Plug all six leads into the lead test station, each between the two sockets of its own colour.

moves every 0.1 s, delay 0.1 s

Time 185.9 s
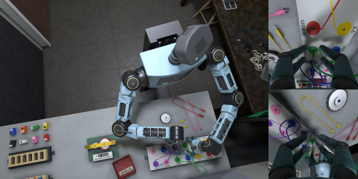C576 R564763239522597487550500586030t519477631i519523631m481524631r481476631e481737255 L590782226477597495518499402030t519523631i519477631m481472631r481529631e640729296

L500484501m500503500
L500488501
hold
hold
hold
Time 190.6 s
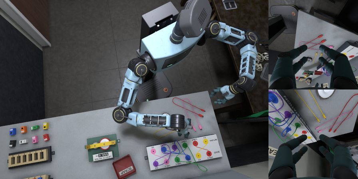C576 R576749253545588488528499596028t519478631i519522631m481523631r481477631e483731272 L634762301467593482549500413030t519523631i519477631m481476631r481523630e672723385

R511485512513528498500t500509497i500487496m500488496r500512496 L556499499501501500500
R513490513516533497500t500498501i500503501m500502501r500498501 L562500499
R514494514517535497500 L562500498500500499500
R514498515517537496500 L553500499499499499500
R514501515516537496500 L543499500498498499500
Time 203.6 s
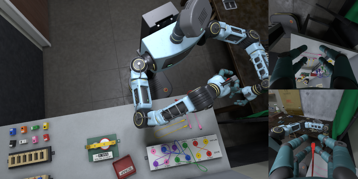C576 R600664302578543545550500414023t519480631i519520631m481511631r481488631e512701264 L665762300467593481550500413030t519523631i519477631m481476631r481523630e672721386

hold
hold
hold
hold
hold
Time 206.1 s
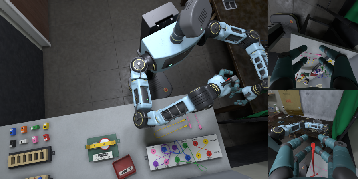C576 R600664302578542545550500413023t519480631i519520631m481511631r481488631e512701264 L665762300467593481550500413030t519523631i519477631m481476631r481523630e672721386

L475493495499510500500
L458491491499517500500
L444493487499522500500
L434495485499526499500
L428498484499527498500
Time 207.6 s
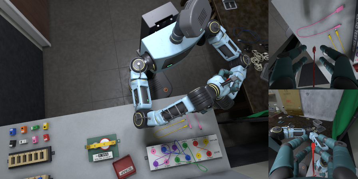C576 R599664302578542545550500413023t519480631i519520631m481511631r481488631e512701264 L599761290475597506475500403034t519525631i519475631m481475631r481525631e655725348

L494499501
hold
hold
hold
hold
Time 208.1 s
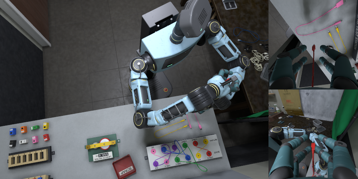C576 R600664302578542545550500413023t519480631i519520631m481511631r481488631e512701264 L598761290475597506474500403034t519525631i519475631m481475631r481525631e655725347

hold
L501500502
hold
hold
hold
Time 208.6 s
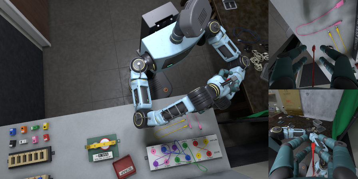C576 R600664302578542545550500413023t519480631i519520631m481511631r481488631e512701264 L598761290475597506474500403034t519525631i519475631m481475631r481525631e655725348

hold
hold
L497507504500489500500
L495515507500478500500
L493521510500469500500
L492523511500466500500
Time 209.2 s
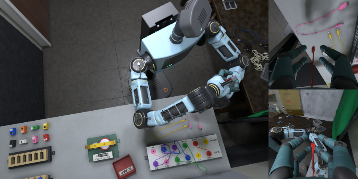C576 R600664302578542545550500413023t519480631i519520631m481511631r481488631e512701264 L597764291475597502491500400034t519525631i519475631m481475631r481525631e656727350

L491523512500465500500
L490524512500465500500
L488524511500464500500
L488523510500466500500
L491516508500475501500
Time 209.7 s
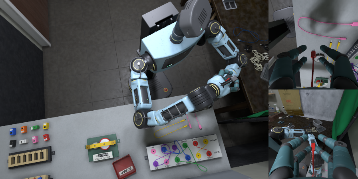C576 R600664302578542545550500413023t519480631i519520631m481511631r481488631e512701264 L593774295477597490539499408034t519525631i519475631m481475631r481525631e657733356

L495509505
hold
L499501501500498500500
hold
hold
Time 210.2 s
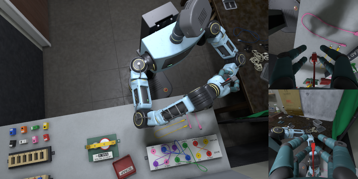C576 R600664302578542545550500413023t519480631i519520631m481511631r481488631e512701264 L592776296478597487550500413034t519525631i519475631m481475631r481525631e657735357

hold
L498500498t500495500i500504500m500504500r500496500
L497500496
L497501496t500495500i500504500
Lt500497500i500504500m500504500r500496500
hold
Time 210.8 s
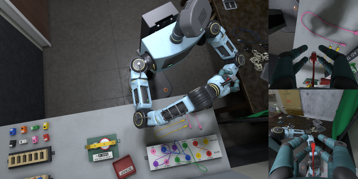C576 R600664302578542545550500413023t519480631i519520631m481511631r481488631e512701264 L591777295478597487550500413025t519520631i519479631m481479630r481522631e656735356

Lt500490497i500515495m500515496r500485496
Lt500496499i500505499m500505499r500495499
Lt500490497i500515495m500514495r500486495
Lt500505502i500494503m500495502r500504502
Lm500494502r500505502
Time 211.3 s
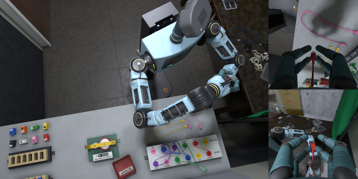C576 R600664302578542545550500413023t519480631i519520631m481511631r481488631e512701264 L591777294478597487550500413004t519511629i519491628m481486629r481514629e656735356

Lt500500502i500498503m500495502
Lm500498501r500502501
hold
Lt500495500i500505500
Lt500495500i500505500
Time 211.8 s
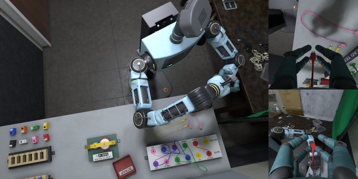C576 R600664302578542545550500413023t519480631i519520631m481511631r481488631e512701264 L591777294478597487550500413007t519512631i519489631m481481631r481519631e656735356

Lt500495500i500505500
Lt500495500i500505500
Lt500492496i500512494m500515495r500485495
Lt500497500i500503500m500506500r500494500
Lm500505500r500495500
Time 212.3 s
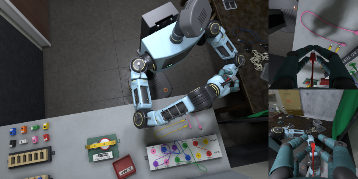C576 R600664302578542545550500413023t519480631i519520631m481511631r481488631e512701264 L591777294478597487550500413000t519506631i519494631m481486630r481514630e656735356

Lt500497499i500505498m500503499r500497499
Lr500496498
hold
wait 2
Lt500514500i500491499m500518492r500482492
Lm500519492
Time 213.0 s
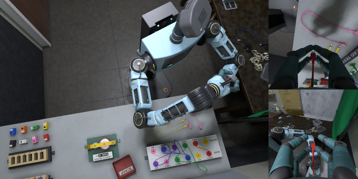C576 R600664302578542545550500413023t519480631i519520631m481511631r481488631e512701264 L591777294478597487550500413000t519506631i519493631m481485631r481514631e656735356

Li500490500
Li500491501
Lm500517492
hold
hold
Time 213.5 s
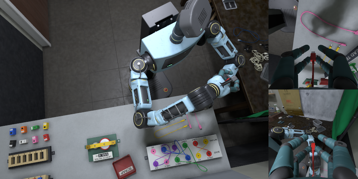C576 R600664302578542545550500413023t519480631i519520631m481511631r481488631e512701264 L591777294478597487550500413023t519520631i519481631m481487630r481513630e656735356

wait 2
R499501501498499499500 L501496501500501499500
R498502500495498499500 L504492502
R496504500490497498500 L508487504500502498500
R495507500486496498500 L514483506501503498500
R493513500480493497500 L524480509501504497500
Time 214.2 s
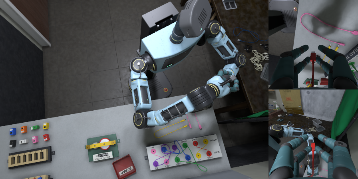C576 R599665301578545544552492415023t519480631i519520631m481511631r481488631e511701264 L593774295479597488548499412024t519520631i519480631m481487630r481513630e657734356

R491520499475491496500 L534477511502505496500
R488528497469488495500 L546476515502506496500
R486534496466486495500 L555476518502506496500
R485539495465484496500 L558478520502506497500
R485542495464482498500 L556481520502505498500
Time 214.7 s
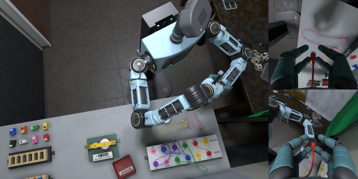C576 R594677300575555536563458434023t519480631i519520631m481511631r481488631e508705263 L611765301483598491542499409024t519520631i519480631m481487630r481513630e665727365

R485544494465481499500 L548484517501504499500
R484546493465480499500 L538486514501503500500
R484547491466478500500 L524491509
R483548490467477501500
R483547490468476502500 L504498502500500500500
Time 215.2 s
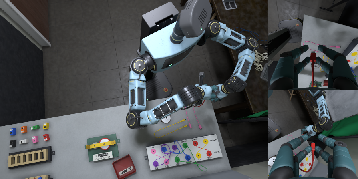C576 R589695296568569526573435480023t519480631i519520631m481511631r481488631e501712264 L625760306483598493538500408024t519520631i519480631m481487630r481513630e670723375

R482548490469475503500
R482547489470473503500
R483547489471472504500
R483546488472471504500
R483546487473470505500e481511506
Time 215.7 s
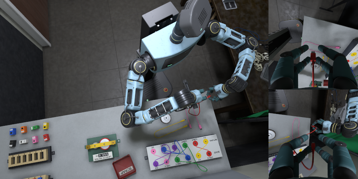C576 R582714291557580518573440533023t519480631i519520631m481511631r481488631e494719265 L626760306483598493538500408024t519520631i519480631m481487630r481513630e670723376

R483545487475469506500e480510505
R484544486476468506500
R484543486477467507500
R485542485478467507500
R485541485480466507500
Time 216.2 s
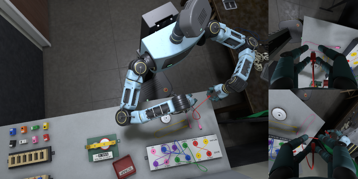C576 R576732285544589512552464577023t519480631i519520631m481511631r481488631e487722268 L626760306483598493538500408024t519520631i519480631m481487630r481513630e670723376

R486540484482465507500
R486538484483464507500
R487536485484464508500
R488535485485464508500
R490533485486463508500
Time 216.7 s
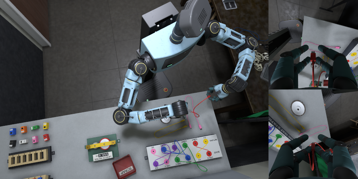C576 R570748279530595509511487599023t519480631i519520631m481511631r481488631e484725269 L626760306483598493538500408024t519520631i519480631m481487630r481513630e670723376

R491530486489464508500
R492527487491466507500
R494522489493471506500
R496517492494477505500
R497510495496485503500
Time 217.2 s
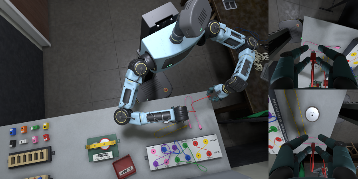C576 R567758273517598508468498595023t519480631i519520631m481511631r481488631e485727269 L626760306483598493538500408024t519520631i519480631m481487630r481513630e670723376

hold
hold
R499500501
hold
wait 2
B503498497
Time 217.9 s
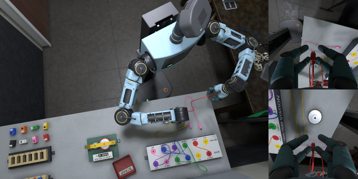C576 R567760273515599507461499592023t519480631i519520631m481511631r481488631e485727269 L626760306483598493538500408024t519520631i519480631m481487630r481513630e670723376

B512491488
B525482475
B537474464
B544468456
B546466454
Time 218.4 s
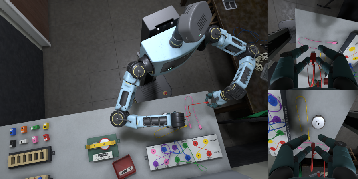C576 R557760258516599505469500595023t519480631i519520631m481511631r481488631e473727259 L619760286482598494531499405024t519520631i519480631m481487630r481513630e667723346

B544468456
B537473463
B526481473
B513490486
hold
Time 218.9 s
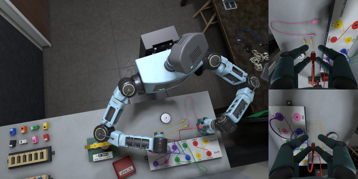C576 R537760233517599504482499598023t519480631i519520631m481511631r481488631e456727248 L602760252482598497518500402024t519520631i519480631m481487630r481513630e661723312

hold
hold
hold
hold
hold
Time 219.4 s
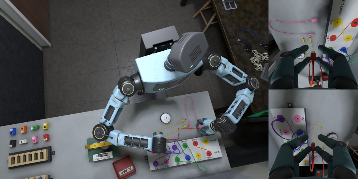C576 R538760234516599503482500598023t519480631i519520631m481511631r481488631e457727248 L602760254481598496518500402024t519520631i519480631m481487630r481513630e660723312

hold
hold
hold
hold
hold
